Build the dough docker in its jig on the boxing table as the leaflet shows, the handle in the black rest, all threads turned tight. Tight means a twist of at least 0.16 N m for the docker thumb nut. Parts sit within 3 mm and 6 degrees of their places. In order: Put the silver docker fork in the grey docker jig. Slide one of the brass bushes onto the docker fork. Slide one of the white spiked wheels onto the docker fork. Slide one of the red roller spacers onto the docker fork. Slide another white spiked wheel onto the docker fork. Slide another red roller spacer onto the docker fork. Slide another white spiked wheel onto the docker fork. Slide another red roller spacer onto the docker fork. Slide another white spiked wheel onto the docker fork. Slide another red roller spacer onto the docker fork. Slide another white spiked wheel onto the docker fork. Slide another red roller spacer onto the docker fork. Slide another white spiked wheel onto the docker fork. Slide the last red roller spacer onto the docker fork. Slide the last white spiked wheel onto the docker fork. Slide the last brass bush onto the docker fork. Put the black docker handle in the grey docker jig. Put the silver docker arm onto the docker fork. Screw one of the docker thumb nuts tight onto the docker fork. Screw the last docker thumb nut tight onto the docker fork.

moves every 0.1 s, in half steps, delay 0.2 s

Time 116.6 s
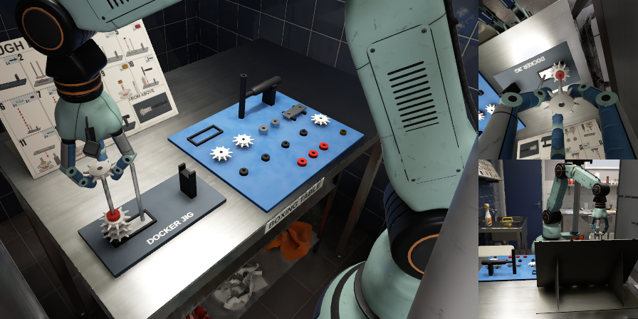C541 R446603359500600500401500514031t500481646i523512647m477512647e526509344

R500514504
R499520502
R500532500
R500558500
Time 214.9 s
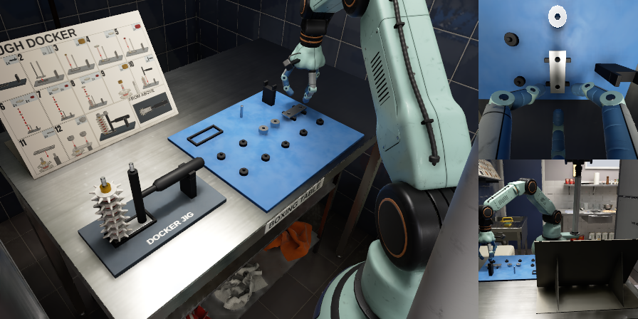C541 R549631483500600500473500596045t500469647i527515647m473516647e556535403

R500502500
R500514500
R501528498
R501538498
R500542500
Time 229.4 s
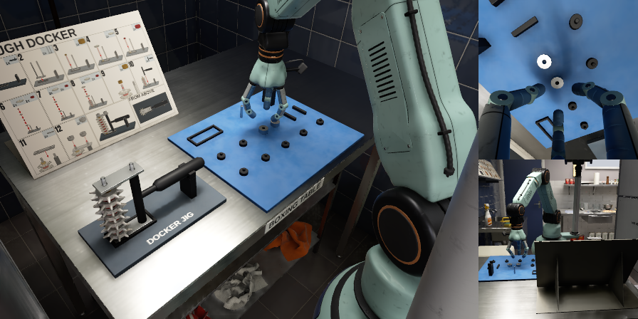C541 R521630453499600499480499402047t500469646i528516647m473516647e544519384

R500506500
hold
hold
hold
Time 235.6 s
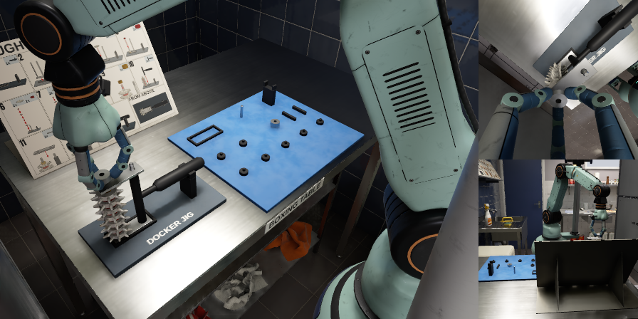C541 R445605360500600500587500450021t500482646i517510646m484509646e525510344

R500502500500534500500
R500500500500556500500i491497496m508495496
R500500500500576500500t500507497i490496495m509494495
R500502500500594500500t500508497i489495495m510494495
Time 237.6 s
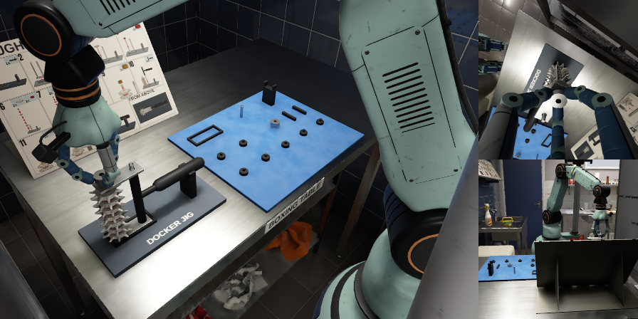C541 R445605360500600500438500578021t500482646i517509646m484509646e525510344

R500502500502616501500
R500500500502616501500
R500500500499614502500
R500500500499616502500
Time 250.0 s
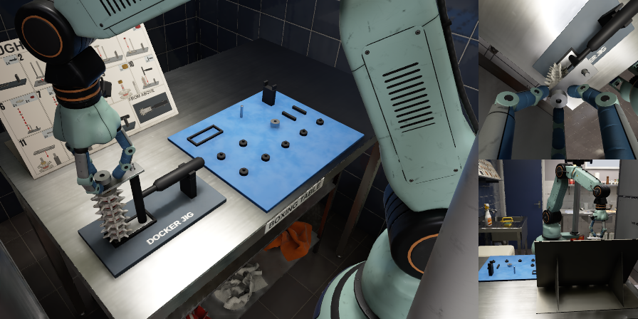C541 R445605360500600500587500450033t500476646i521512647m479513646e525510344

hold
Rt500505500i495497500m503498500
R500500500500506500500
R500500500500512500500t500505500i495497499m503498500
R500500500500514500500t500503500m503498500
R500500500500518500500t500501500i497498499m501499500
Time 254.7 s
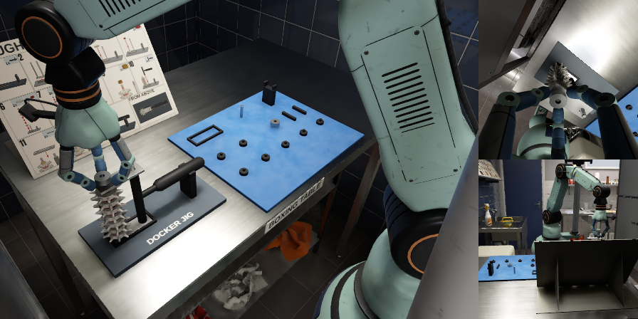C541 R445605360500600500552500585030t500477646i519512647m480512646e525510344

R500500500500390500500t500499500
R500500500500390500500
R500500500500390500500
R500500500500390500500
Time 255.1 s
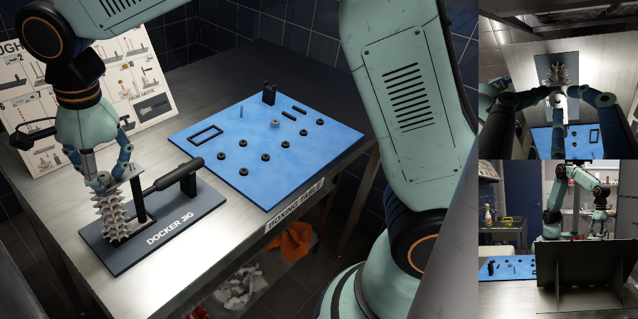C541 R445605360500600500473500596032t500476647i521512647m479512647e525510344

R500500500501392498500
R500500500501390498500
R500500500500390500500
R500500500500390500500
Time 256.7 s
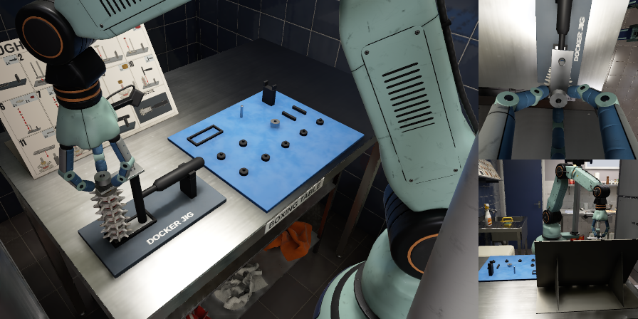C541 R445605360500600500544500410032t500475647i521512647m479512647e525510344

R500500500500436500500
R500500500500478500500
R500500500
hold
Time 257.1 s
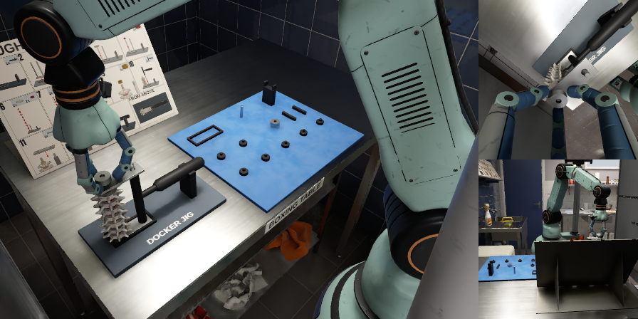C541 R445605360500600500586500450032t500475647i521512647m479512647e525510344

Rt500505500i496497500m505498500
R500500500500506500500
R500500500500512500500t500505500i496497500m505497500
R500500500500514500500i497499499m503498499
R500500500500516500500t500504498i493497497m507496497
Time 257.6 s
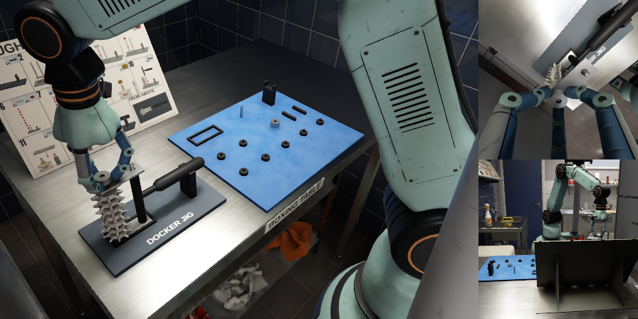C541 R445605360500600500585500447024t500480647i518510647m483510647e525510344

R500500500500534500500t500508496i489494494m510494494
R500500500500558500500m510493494
R500498500500586500500
R500498500500606500500t500505498i491497496m507494496
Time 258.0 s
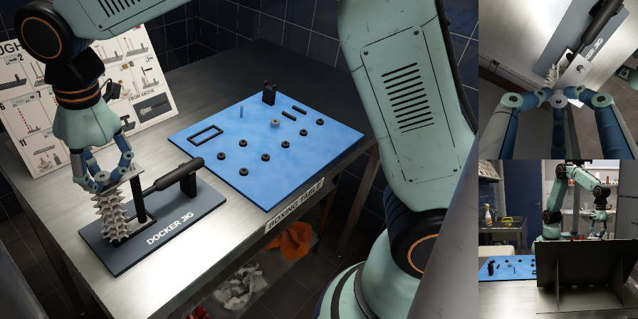C541 R445606360500600500572500431021t500481646i517508646m485510646e525510344

R500498500502614501500t500506497i489497495m508494495
R500498500502618501500t500507497m509493495
R500498500499618502500
R500498500499618502500
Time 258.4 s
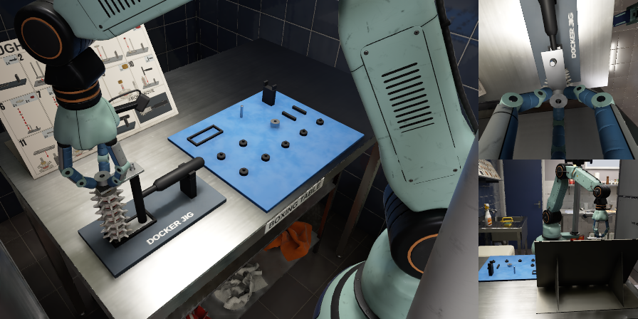C541 R445606360500600500501500400021t500481646i517508646m485510646e525510344

R500498500500620500500
R498498499500618500500
R498498499500618500500
R500498500499618502500
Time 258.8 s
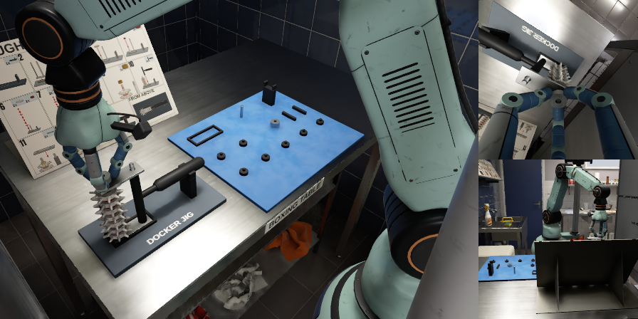C541 R445606360500600500423500436021t500481646i517508646m484509646e525510344

R500498500499616502500
R500498500500616500500
R500498500500618500500
R500498500500618500500
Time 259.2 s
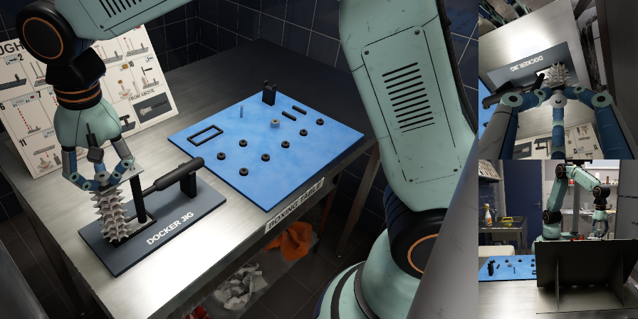C541 R445606360500600500402500519021t500481646i516508646m484509646e525510344

R500498500500618500500
R500498500500618500500
R500498500501618503500
R500498500502616501500
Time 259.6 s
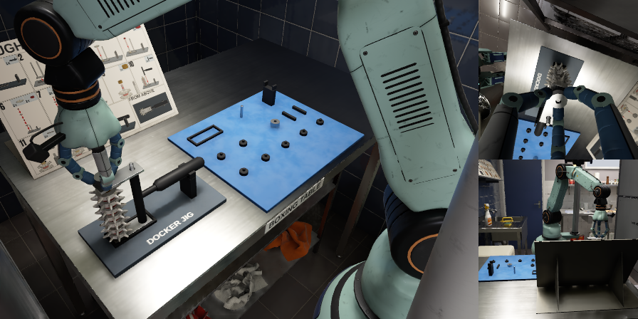C541 R445606360501600500453500588021t500481646i516508646m484509646e525510344

R501498498500618500500i489498496
R500498500499616502500
R500498500500618500500
R500498500500618500500
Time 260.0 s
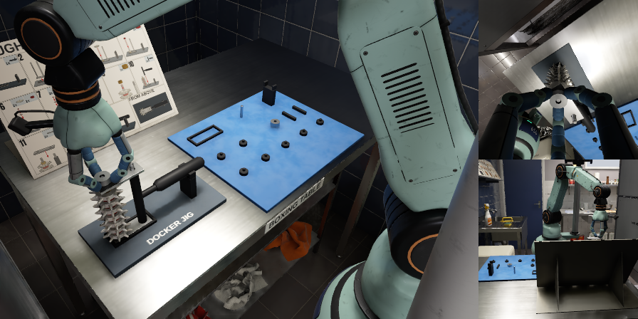C541 R445606360500600500539500592021t500481646i516509646m484509646e525510344

R500500500502618501500
R500498500502610501500
R500498500500570500500
R500498500500524500500
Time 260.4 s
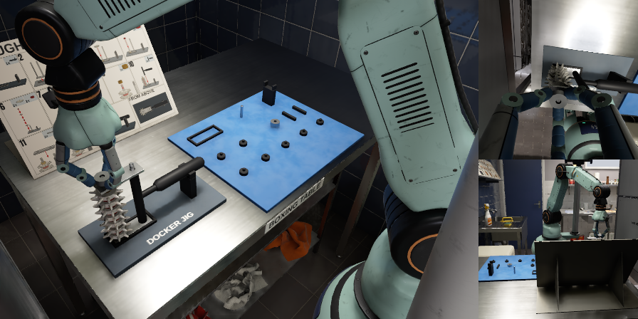C541 R445606360500600500596500530021t500482646i516509646m484509646e525510344

R500498500500504500500
hold
Rt500505498i492497497m507495497
R500498500500496500500t500502499i497499499m503498499
R500498500500488500500t500499500i501501500m499500500
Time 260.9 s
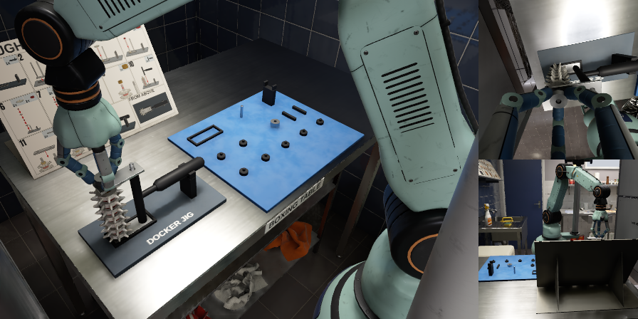C541 R445606360500600500600500509021t500482646i516509646m484509646e525510344

R500500500500468500500t500497500i503502500m497501500
R500500500500442500500t500496500m497502500
R500500500500416500500i502501500
R500500500500396500500t500499500
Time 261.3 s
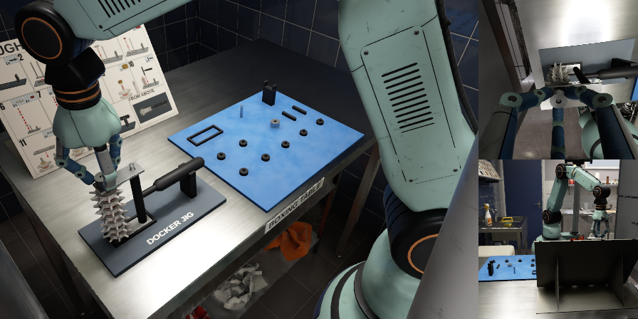C541 R445606360500600500598500521025t500480646i518511646m482510647e525510344

R500500500500388500500i501500500
R500500500500386500500t500499500i501500500
R502500501500386500500
R502500501501386498500i501501500
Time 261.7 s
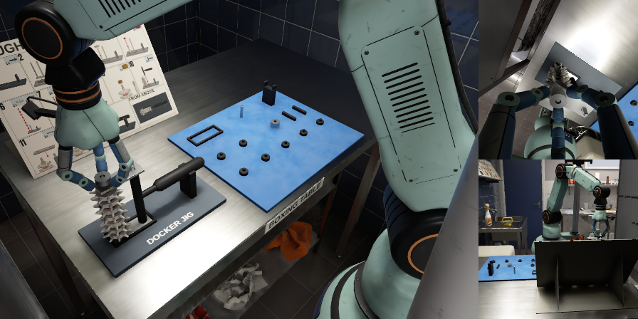C541 R445606360500600500559500581030t500477646i519512646m480512647e525510344

R500500500501386498500
R498500499500386500500m499500499
R500500500498388499500
R500500500500386500500m499500500
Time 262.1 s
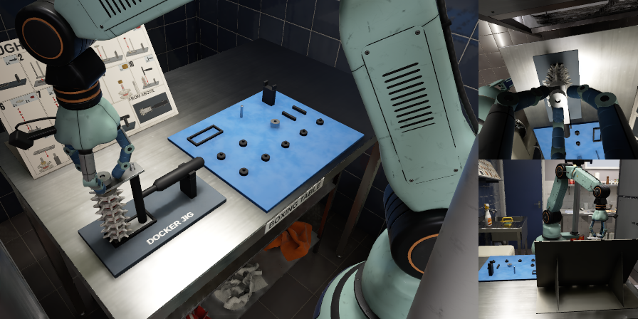C541 R445606360500600500477500597031t500476646i520512646m480512647e525510344

R500500500500386500500
R500500500501384498500
R500500500501386498500
R500500500500386500500
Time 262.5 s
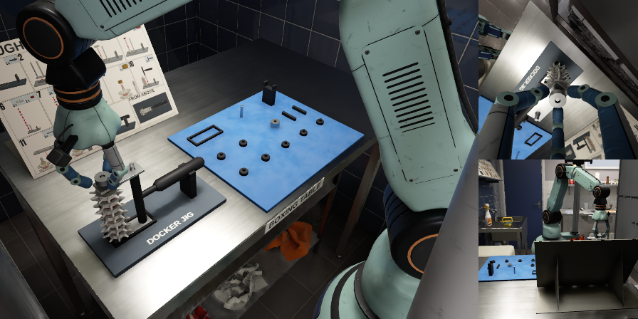C541 R445606360500600500411500546032t500476646i521512646m479512646e525510344

R500500500500386500500
R500500500500386500500
R500500500501386498500
R500500500501386498500
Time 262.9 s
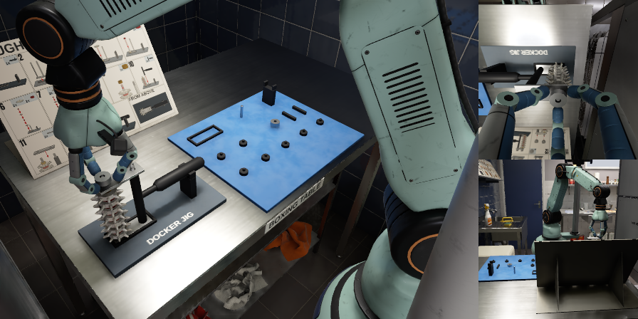C541 R445606360500600500407500463032t500476646i521512646m479512647e525510344

R500500500500384500500
R500500500500392500500
R500500500500434500500
R500500500500476500500
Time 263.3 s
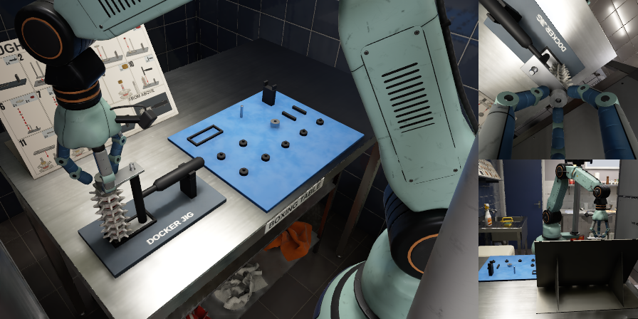C541 R445606360500600500468500405032t500476646i521512646m479512647e525510344

R500500500
hold
R500500500500502500500t500504500i496497500m505498500
R500502500500504500500
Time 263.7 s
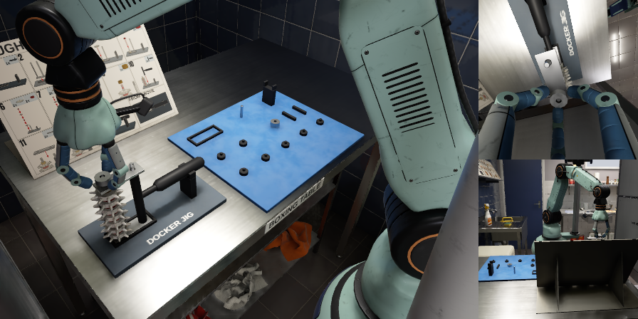C541 R445606360500600500498500400032t500476646i521512646m479512647e525510344

R500502500500504500500t500504501m504498500
R500502500500506500500t500502499i496498498m504498498
R500500500500512500500t500507496i489494494m511494494
R500500500500528500500t500508495i487493493m512493493
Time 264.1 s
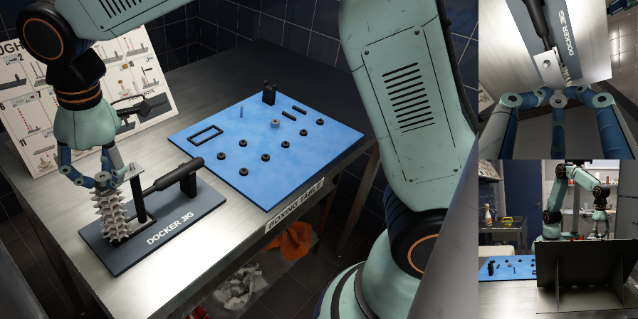C541 R445606360500600500495500400024t500480647i518510647m483510647e525510344

R500500500500550500500t500508496i487493493m512493493
R500498500500578500500t500511495i483492491m515490491
R500498500500600500500t500513494i481490490m517489490
R500498500500608500500t500515493i479489488m519488488
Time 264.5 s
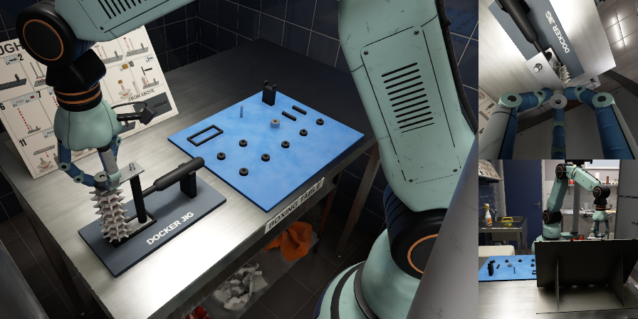C541 R445606360500600500467500406021t500481645i517509645m485509645e525510344

R500498500500610500500t500517492i477488486m522487486
R499498502500612500500t500518491i475487484m524485484
R499498502500612500500t500519490i474487483m524485483
R500498500499612502500t500518490i475488484m523485484
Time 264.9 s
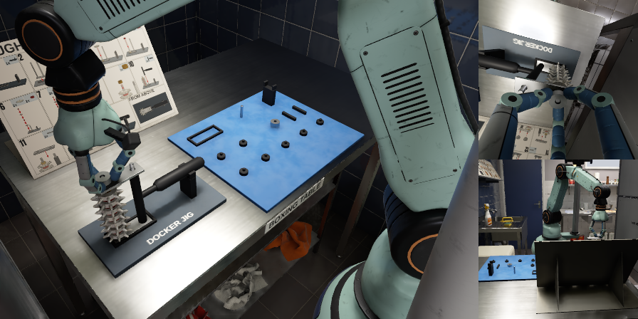C541 R445606360500600500409500459020t500482645i516508645m485509645e525510344

R500498500501612503500i476488485m522486485
R500498500500614500500t500517491
R500498500500608500500
R500498500500596500500i477489485
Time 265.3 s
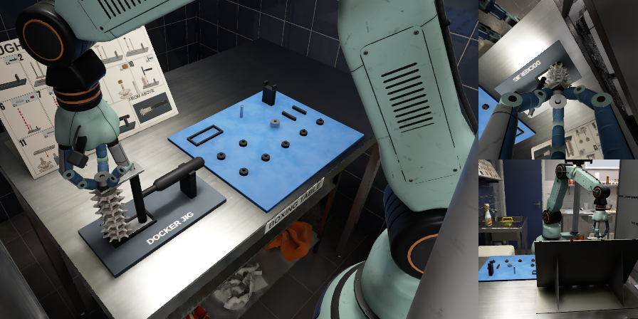C541 R445606360500600500409500542019t500482645i516508645m485509645e525510344

R501498498500582500500m521486485
R500498500500568500500m521486486
R500498500502558501500t500514493i479490488m518487488
R500498500502552501500t500512495i482493491m514488491
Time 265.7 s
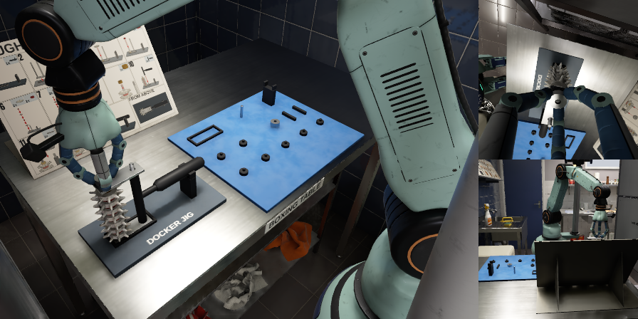C541 R445606360500600500456500590019t500482645i516508645m486510645e524510344

R501498498499548502500t500514493i479492488m515485489
R500498500499546502500t500516492i476492486m517483487
R498498499500544500500i475492485m517481486
R498498499500540500500i475493486m515481487
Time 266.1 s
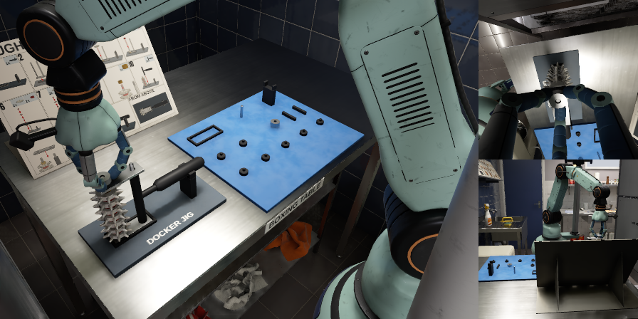C541 R445606360500600500492500600020t500482645i517506645m487512645e525510344

R498498499500538500500i475495487m514480488
R500498500500536500500
R500498500500534500500i474496487m512478488
R500498500500532500500
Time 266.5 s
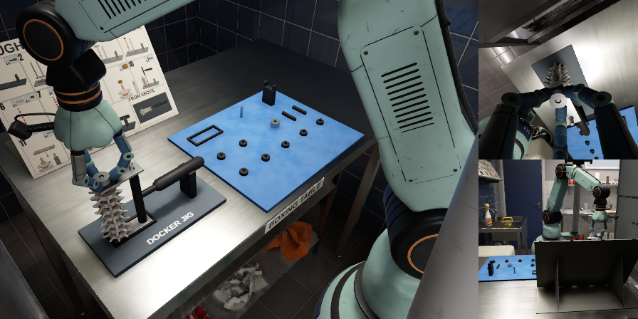C541 R445606360500600500522500598020t500482645i517506645m488512645e525510344

R500498500500530500500t500515492i474497487m510477488
R500498500500526500500
R500500500500520500500
R500500500500512500500t501514493i472498486m515486490
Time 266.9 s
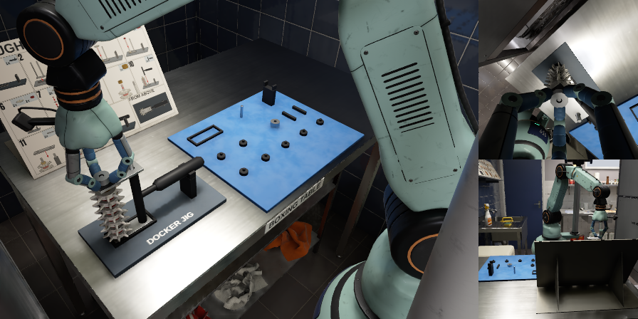C541 R445606360500600500542501591019t500482645i519506646m486507644e525510344

Rt501515493i471498485m516485489
hold
Ri473499486m518484487
R500500500500498500500t501511495i481495490m515488491
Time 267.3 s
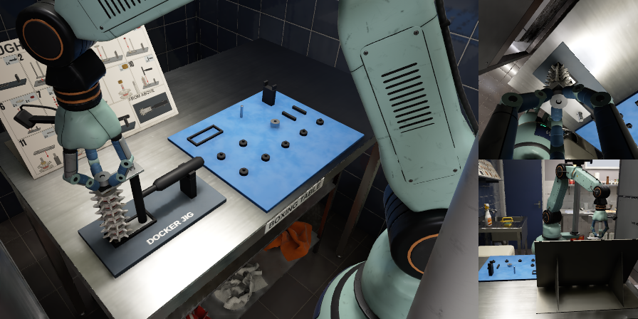C541 R445606360500600500548500588019t500483645i517506645m483507645e525510344

R500500500500482500500t500504498i493500497m505496497
R502500501500466500500t500499500i501501500m499500500
R502500501500458500500t500497500i503502500m498502500
R502500501502456501500t500496500i504502500m497503500
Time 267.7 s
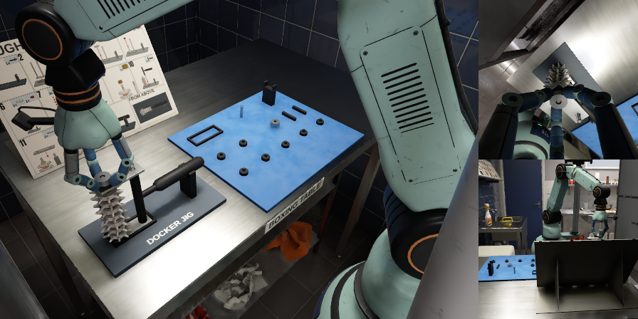C541 R445606359500600499540500592021t500482645i517506645m482507646e525510344

R499500502502460501500t500489500i509507500m492508500
R500498500500466500500t500490501i507507501m493507501
R500496500500474500500t500494501
R500492500500484500500
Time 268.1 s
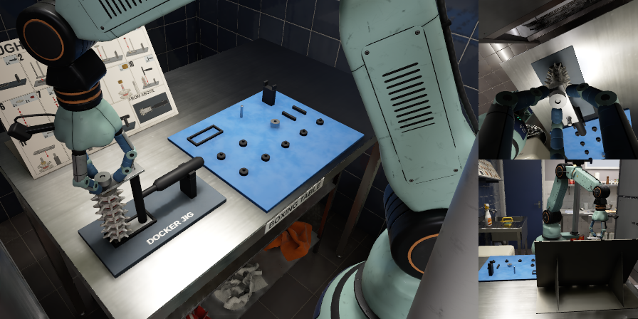C541 R445606360500600500510500600036t500473646i523511646m476512646e525510344

R500480500500492500500
R504468505
R523464527
R544466554i500501500
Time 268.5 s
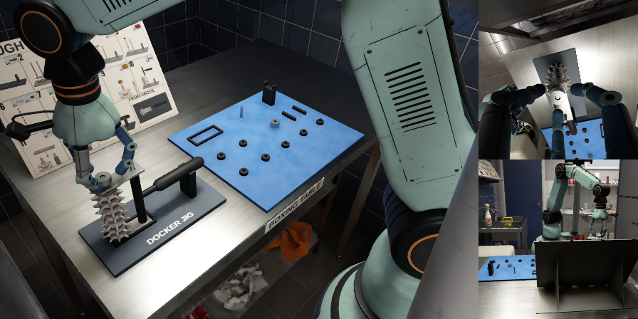C541 R445603360499600500499500600044t500470646i526514646m473515647e526510344

R563478576
R573494587499498497500
R575504591501488498500
R577510592501476498500
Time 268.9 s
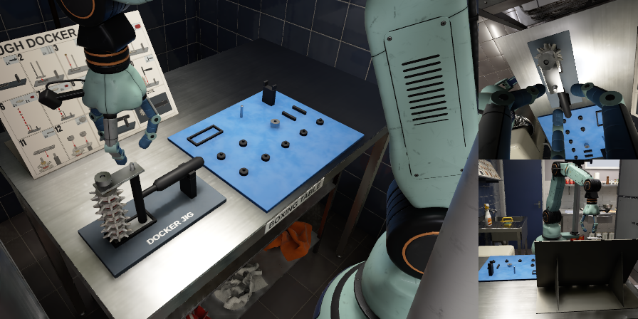C541 R456597373499600500499500600044t500470646i526515646m473515647e533506346

R575516591501460498500
R573522590501444498500
R573528590501428498500
R573532590501416498500
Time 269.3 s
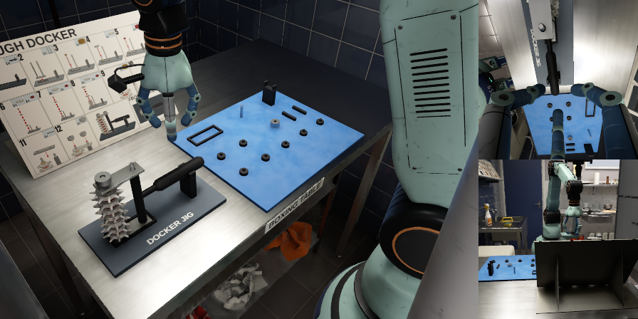C541 R472600393500600499476501597044t500470646i526515646m473515647e540504349

R573534587501406498500
R571534589503398499500
R571534589503392499500
R571534589501390498500
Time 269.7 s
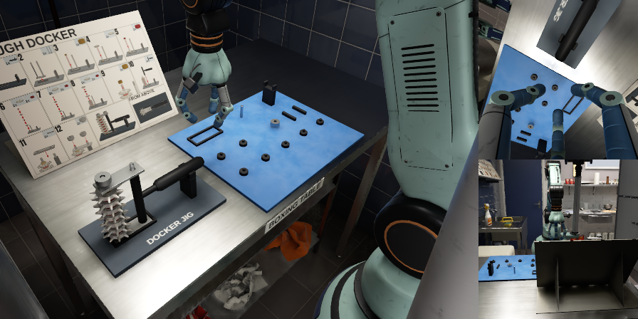C541 R488606412500600499422500562044t500470646i526515646m473515647e542505355

R573536590501388498500
R571534589503390499500
R571534586503396499500
R571534589501402498500
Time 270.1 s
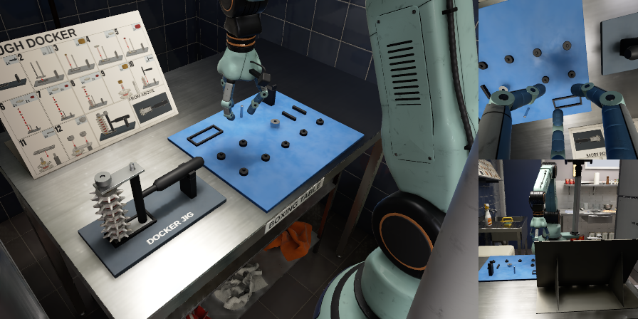C541 R504614432499600499401499484044t500470646i526515646m473515647e543509364

R572536591501410498500
R570536588501422498500
R564544579503436499500
R553552565503452499500
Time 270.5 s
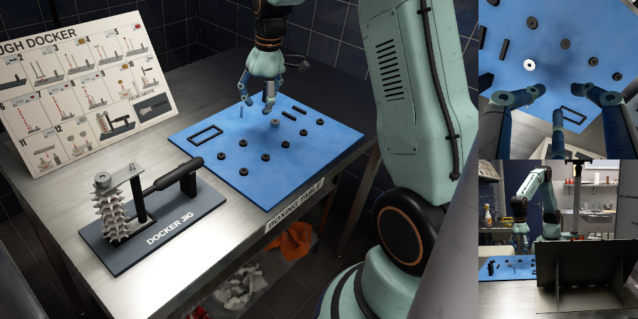C541 R520621451500600499435499424044t500470646i526515646m473515647e545515377

R531546541503470499500
R510534518503486499500
R501520503501494498500
R500514500
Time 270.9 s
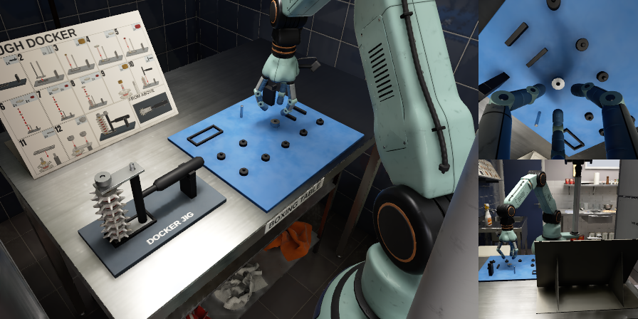C541 R529631462500600499461499408044t500470646i526515646m473515647e547523389

hold
hold
hold
R501520498t500504500i497498500m504498500
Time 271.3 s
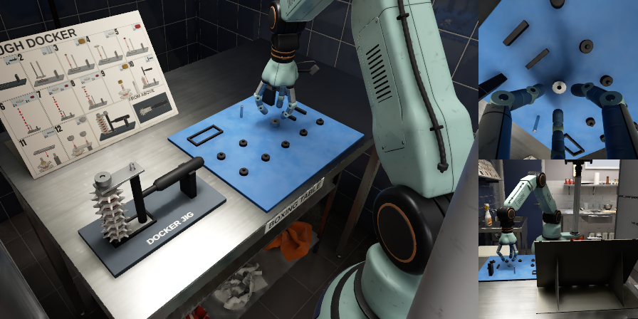C541 R529633463500600500463500407044t500470646i526515646m473515647e547524391

R502540497t500508498i490494497m510495497
R501546498t500503500i498498500m503499500
R500538500502500501500t500509497i489494496m511494496
R500522500t500498501i503502501m497501501
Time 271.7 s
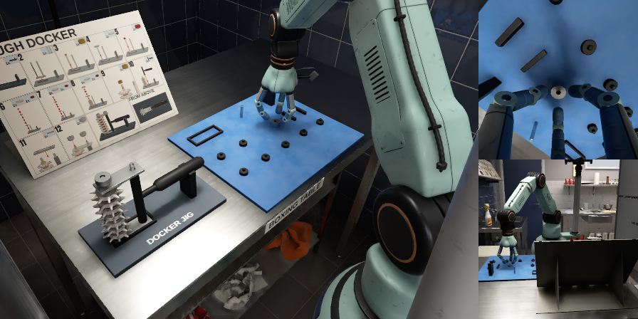C541 R529639462500600500463500407032t500475645i521512645m479512645e546526392

R501508498
Ri506503503m494503502
R500500500i503501501
Rt500504500i497498500m503499500
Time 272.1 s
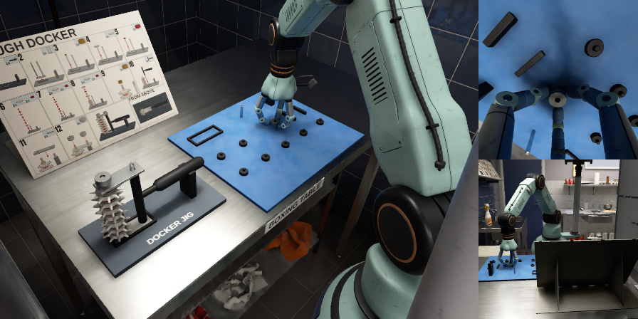C541 R530643462500600500463500407034t500475646i522513646m478512646e546528394

Ri495498500m504498500
Rt500504500i496498500
Rt500504500i496498500m504498500
Rt500504500i496497500m504498500
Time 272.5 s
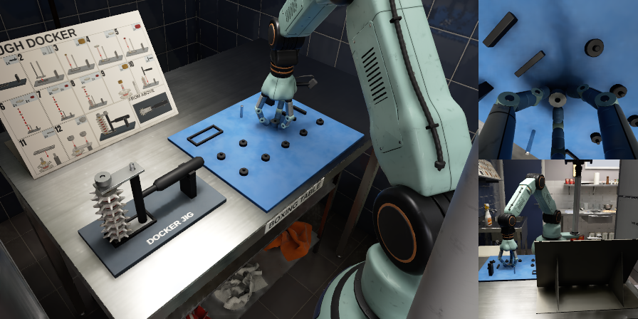C541 R530643462500600500463500407030t500478646i520512647m480511646e546527394

Rt500504500
Rt500502499i497498498m503498499
Rt500506497i492495496m507496496
Rt500509496i488493494m511493494
